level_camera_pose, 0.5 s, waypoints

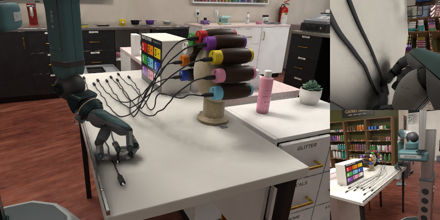R -111 369 592, 12 76 -64, 99 -4 13, 12, tips 15 27 104, 18 64 108, 6 43 74. Camera 370, 1 36 93, 100 -2 0
R472592398512576436599496513012t500500500i500500500m500500500

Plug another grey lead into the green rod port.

R473593398512575435599496513010t502498502i501491500
